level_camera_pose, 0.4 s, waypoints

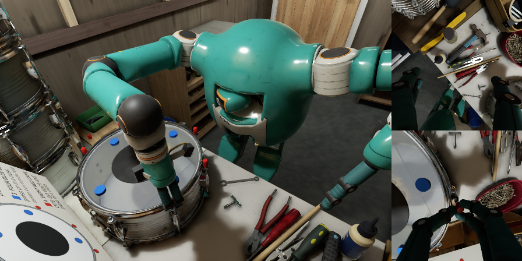R -97 437 285, 4 100 -3, 55 -4 -83, 0, tips 0 -8 144, 12 13 146, -12 4 145. L 276 350 221, 0 100 -2, -98 0 -18, 126, tips 0 75 146, 12 -74 146, -12 -74 146. Base. Camera 1378, -5 64 77, 100 7 0
R476609321504600497555496417000t500500500i500500500m500500500 L569588305500600498402500482126t500500500i500500500m500500500 B500500500

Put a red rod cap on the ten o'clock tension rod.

R476611324506600494555491417000t500508496i500489495 L569588305501600498402500482126
